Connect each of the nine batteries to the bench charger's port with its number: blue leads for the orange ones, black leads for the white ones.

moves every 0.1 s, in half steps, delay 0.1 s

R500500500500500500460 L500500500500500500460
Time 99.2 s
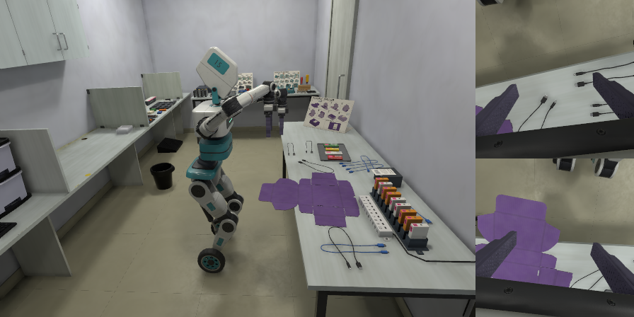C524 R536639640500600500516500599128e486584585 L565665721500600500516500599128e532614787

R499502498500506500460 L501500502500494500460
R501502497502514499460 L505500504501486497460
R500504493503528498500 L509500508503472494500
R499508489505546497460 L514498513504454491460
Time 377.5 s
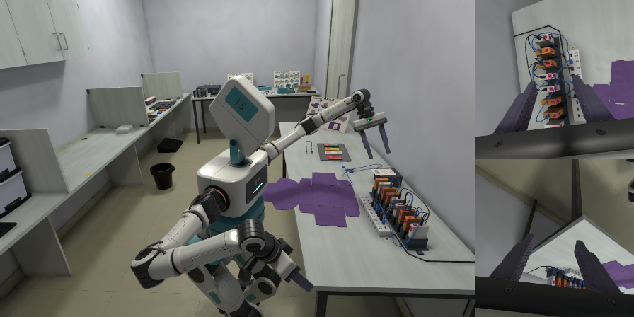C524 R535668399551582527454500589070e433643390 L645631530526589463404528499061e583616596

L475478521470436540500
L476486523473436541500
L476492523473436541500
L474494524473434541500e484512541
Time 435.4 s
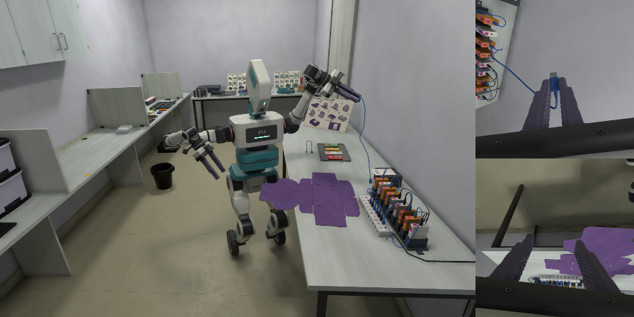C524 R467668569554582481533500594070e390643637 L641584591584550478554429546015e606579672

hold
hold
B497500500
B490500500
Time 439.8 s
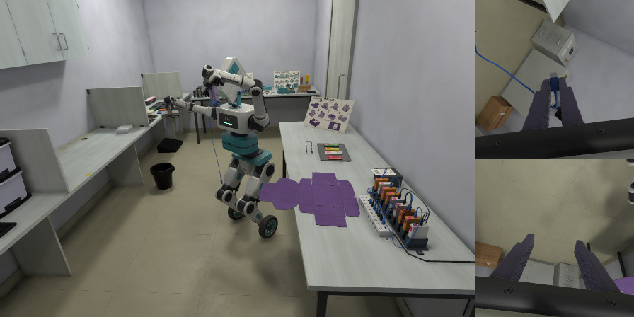C524 R362668754508582443599500514070e386643851 L461584609519550415565429473015e519579678

R501500497 B500500455
B500500462
L502500499 B500500469
B500500476
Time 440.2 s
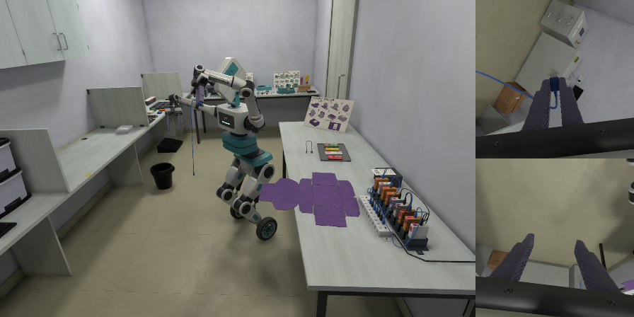C524 R362668773500582442600500500070e401643868 L440584616507550414560429464015e504579675

B500500484
R501500497 L502500499 B500500493
B502500501
B506500508
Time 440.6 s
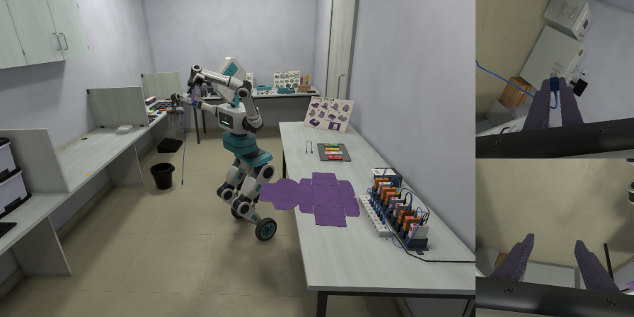C524 R362668777498582442600500497070e404643871 L435584617504550413559429462015e502579675

B513500515
L499502498500498500500 B519500522
B525501529
R499500498 L501500497 B531501536
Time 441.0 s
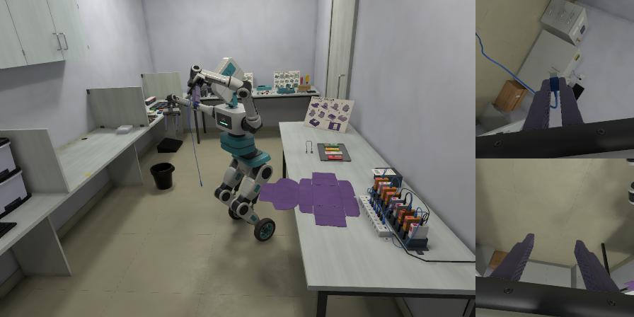C524 R356668766501582443600500502070e395643864 L438584611509550414561429466015e502579672

B536501543
B541502549
R499500498 B545503554
L501502497 B550503559
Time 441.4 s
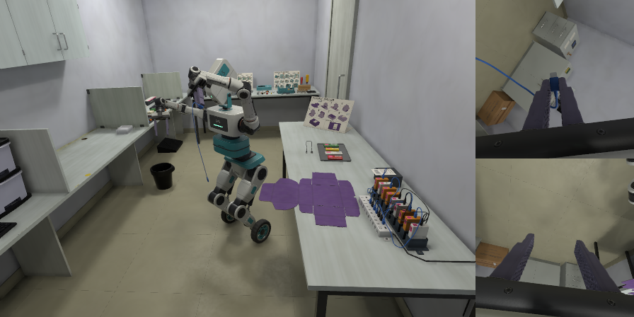C524 R344668736509582443599500516070e371643841 L447584594521550416566429474015e501579665

R501500497 B554503564
B558503569
B561504572
L502500499 B563505575
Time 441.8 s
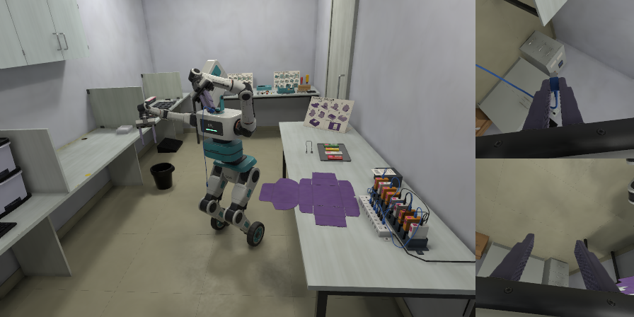C524 R334668684522582447592500538070e333643787 L467584570540550423570429490015e504579649

B565505578
B567505581
B569505582
L502502499 B570505582
